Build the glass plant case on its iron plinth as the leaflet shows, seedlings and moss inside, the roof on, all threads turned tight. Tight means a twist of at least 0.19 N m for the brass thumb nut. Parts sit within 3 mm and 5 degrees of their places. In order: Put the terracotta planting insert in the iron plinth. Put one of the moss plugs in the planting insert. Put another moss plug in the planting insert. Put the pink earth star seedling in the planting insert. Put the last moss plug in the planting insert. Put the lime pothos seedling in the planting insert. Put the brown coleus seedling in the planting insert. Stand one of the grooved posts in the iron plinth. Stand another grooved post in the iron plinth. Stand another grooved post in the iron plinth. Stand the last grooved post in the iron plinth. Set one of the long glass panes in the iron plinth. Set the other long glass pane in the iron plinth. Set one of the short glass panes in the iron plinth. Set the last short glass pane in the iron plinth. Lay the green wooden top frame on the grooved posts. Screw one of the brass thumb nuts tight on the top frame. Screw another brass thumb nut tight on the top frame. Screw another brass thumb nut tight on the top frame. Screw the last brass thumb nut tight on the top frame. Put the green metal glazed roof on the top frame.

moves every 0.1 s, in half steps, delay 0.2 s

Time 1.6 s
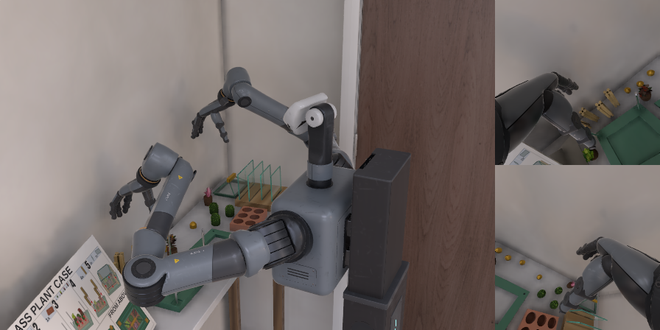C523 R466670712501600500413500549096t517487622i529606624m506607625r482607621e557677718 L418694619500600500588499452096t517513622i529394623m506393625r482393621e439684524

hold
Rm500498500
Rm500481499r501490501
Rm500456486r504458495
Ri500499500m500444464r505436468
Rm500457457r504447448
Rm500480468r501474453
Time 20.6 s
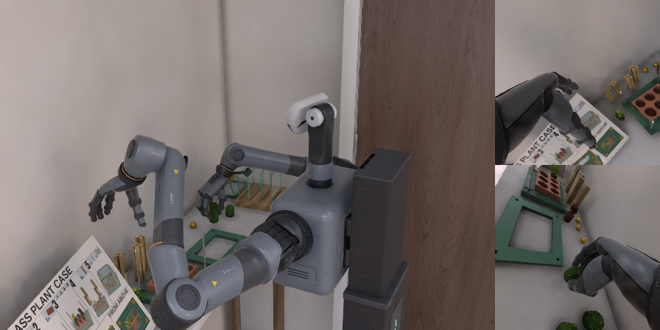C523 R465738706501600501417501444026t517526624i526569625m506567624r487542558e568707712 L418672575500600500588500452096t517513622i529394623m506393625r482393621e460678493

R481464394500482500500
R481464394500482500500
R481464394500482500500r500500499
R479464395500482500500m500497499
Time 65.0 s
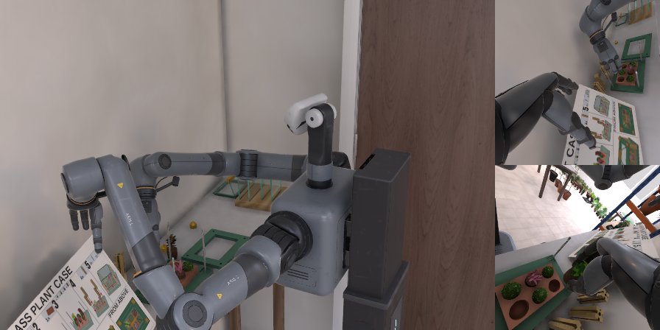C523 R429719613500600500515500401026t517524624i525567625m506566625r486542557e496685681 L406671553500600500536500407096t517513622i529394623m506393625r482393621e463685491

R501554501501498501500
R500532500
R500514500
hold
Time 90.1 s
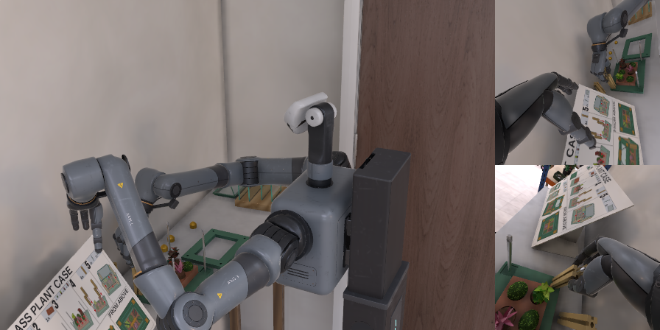C523 R415722608501600502437503422016t516523623i525567625m506545564r486542557e497689681 L406671553500600500536500407096t517513622i529394623m506393625r482393621e463685491

Rr500499505
Rm500501504r500499505
R500496500r500499504
R500480500m500500502
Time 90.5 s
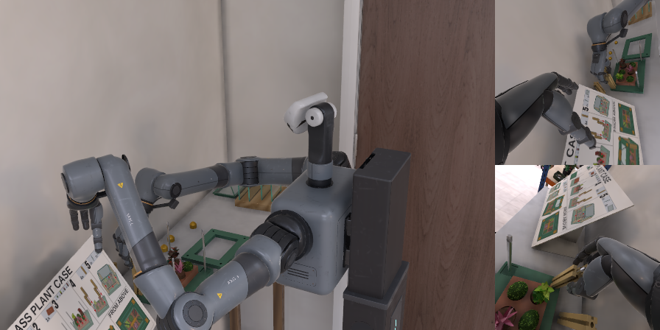C523 R415722608501600502437503422022t516520623i526573625m506543573r487541564e497689681 L406671553500600500536500407096t517513622i529394623m506393625r482393621e463685491

R500462500500502500500
R501442504499508499500
R502432514500516497500
R501442526497532497500
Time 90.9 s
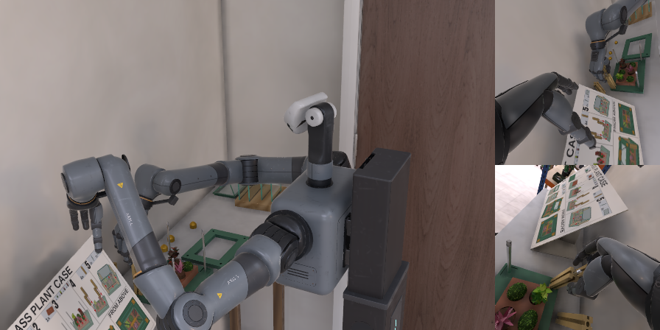C523 R415714608502600502435502424022t516520623i526573625m506544575r487540567e496686681 L406671553500600500536500407096t517513622i529394623m506393625r482393621e463685491

R501466537495546497500e515482529
R501490547493558495500
R503506551492564497500
R503514551492566497500
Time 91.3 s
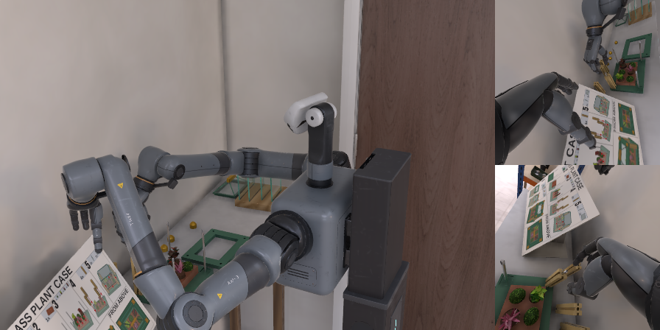C523 R415706616504600497414502449022t516520623i526573625m506544575r487540567e499682687 L406671553500600500536500407096t517513622i529394623m506393625r482393621e463685491

R503516551490566498500
R503518551492566499500
R503520551492566499500
R503518551490566501500
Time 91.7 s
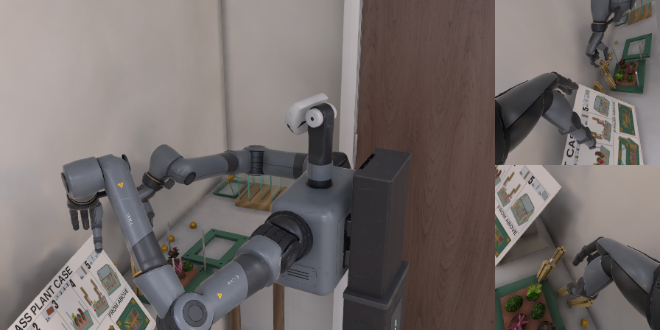C523 R416709627502599489400501497022t516520623i526573625m506544575r487540567e504686693 L406671553500600500536500407096t517513622i529394623m506393625r482393621e463685491

R501518550491566502500
R498518549494564502500e505510503
R494518548496558504500e504508502
R492516539496546504500e500508497
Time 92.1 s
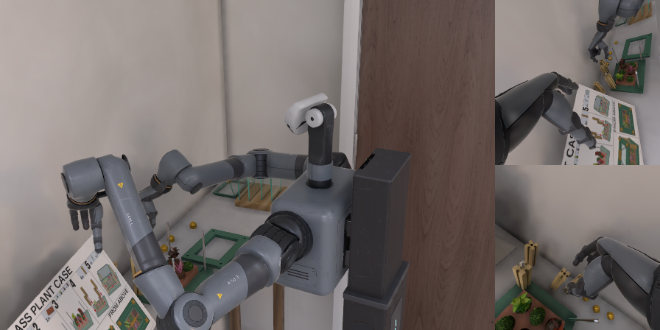C523 R416713637494598484408501540022t516520623i526573625m506544575r487540567e507689695 L406671553500600500536500407096t517513622i529394623m506393625r482393621e463685491

R493514528497532503500
R496508514500514500500
R500504503500504500500
hold
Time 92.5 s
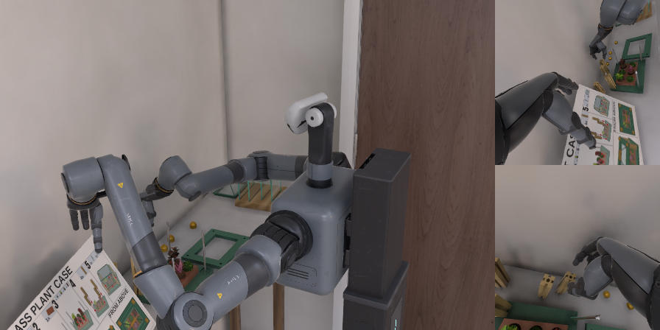C523 R414716644486598484425500566022t516520623i526573625m506544575r487540567e507691694 L406671553500600500536500407096t517513622i529394623m506393625r482393621e463685491

hold
R500510497501500499500
R500522497
R500534497501502499500
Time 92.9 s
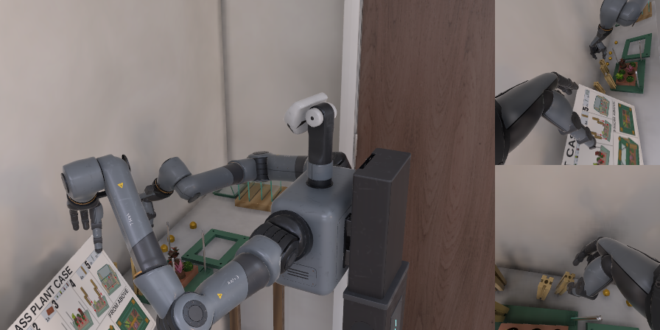C523 R414716644486598484425500566022t516520623i526573625m506544575r487540567e507691694 L406671553500600500536500407096t517513622i529394623m506393625r482393621e463685491

R500538500503502500500
R500534500
R500522500
R500510500
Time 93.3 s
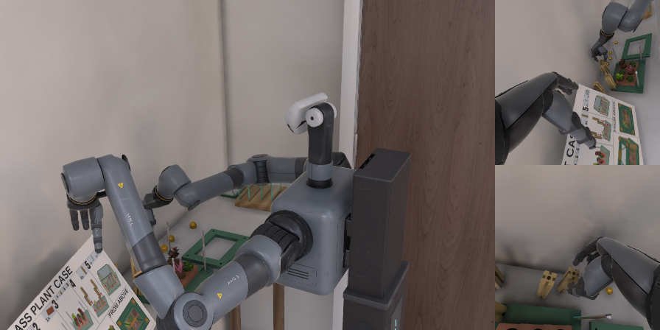C523 R414724644487598486426500567022t516520623i526573625m506544575r487540567e507695693 L406671553500600500536500407096t517513622i529394623m506393625r482393621e463685491

hold
hold
hold
Rt501504500i500496500
hold
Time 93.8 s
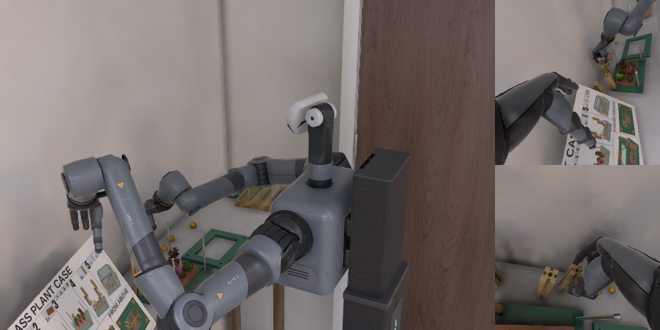C523 R414726644487598486426500567022t516520623i526573625m506544575r487540567e507695693 L406671553500600500536500407096t517513622i529394623m506393625r482393621e463685491

Rt500504500
Rt500503500i500496500
Rt500503500
Rt500503500i500496500
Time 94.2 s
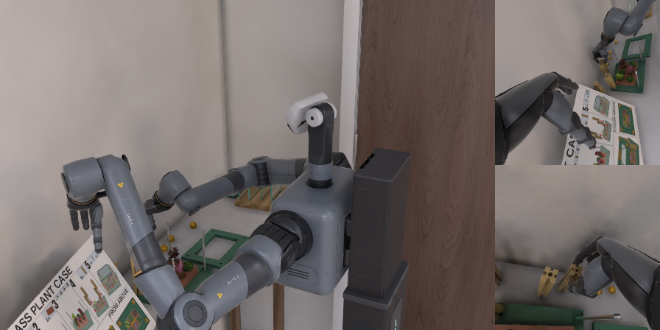C523 R414726644487598486426500567016t517524623i525568625m506544575r487540567e507695693 L406671553500600500536500407096t517513622i529394623m506393625r482393621e463685491

Rt500503500i500496500
Rt500503500
Rt500503500i500496500
Rt500501500i500498500
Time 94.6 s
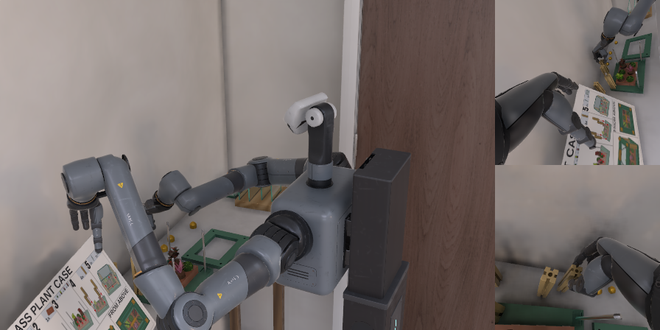C523 R414726644487598486426500567011t517527623i525564625m506544575r487540567e508695693 L406671553500600500536500407096t517513622i529394623m506393625r482393621e463685491

Rt500506499i499494498m500500498r500500498
Rt501510497i499490496m500500497r500500497
hold
Rt502512497i499490497m500500497r500500497
Ri499490497m500500497r500500497
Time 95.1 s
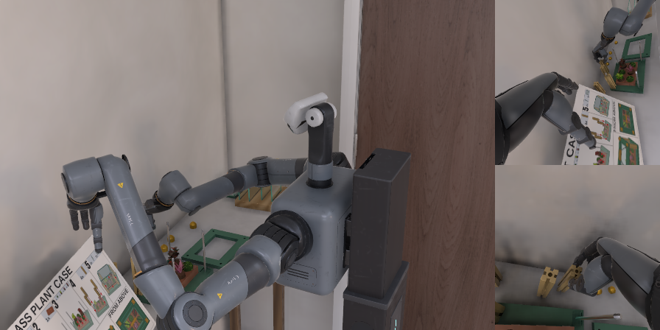C523 R414726644487598486426500567009t516528623i525562624m506544573r487540565e508695693 L406671553500600500536500407096t517513622i529394623m506393625r482393621e463685491

Rm500500497
Ri499488496m500500497r500500497
R501490499t503512497m500500497
R500474500m500500497r500500497
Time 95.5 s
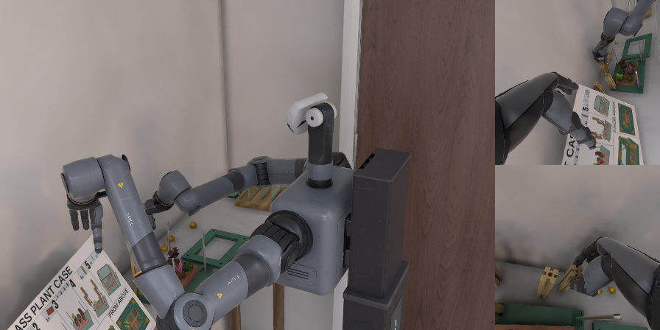C523 R414726644487598486426500567008t516529623i525563624m506544569r487540561e508695693 L406671553500600500536500407096t517513622i529394623m506393625r482393621e463685491

R500450500t503513497m500500497r500501497
R501424501i499487496m500500497e491464502
R503408500e487452501
R503398500t503514496i499486495m500501498r500501499e486452496
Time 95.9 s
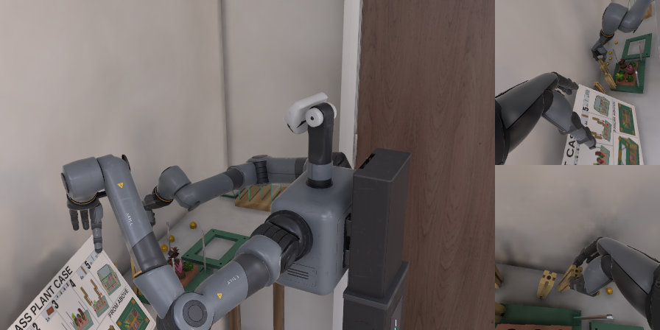C523 R414716644487598486426500567008t516529623i525562624m506544565r487541557e506691693 L405671553500600500536500407096t517513622i529394623m506393625r482393621e463685491

R511398501r500502499e489452497
R527404503
R545414505499498499500
R560422511e527444530 Le501500499
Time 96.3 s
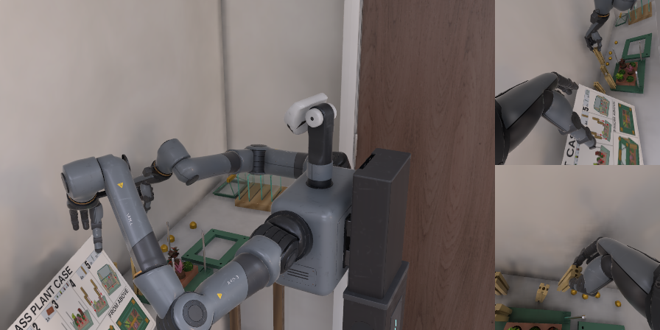C523 R416696644486598485426500567008t516529623i525562624m506545563r486543556e504681693 L405671553500600500536500407096t517513622i529394623m506393625r482393621e463685491

R566442514500498497500e543428542
R561466515500498497500e545448538
R547492511499498496500e539468529
R527510506e527486521
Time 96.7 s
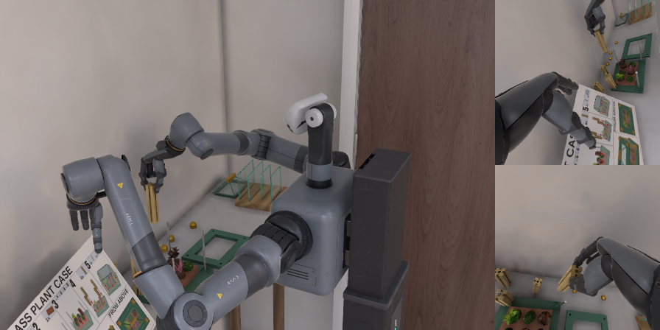C523 R429682646487598485425500566008t516529623i525562624m506545563r486543556e512669701 L406671553500600500536500407096t517513622i529394623m506393625r482393621e463685491

R511512503e516492512
R504506502
hold
hold
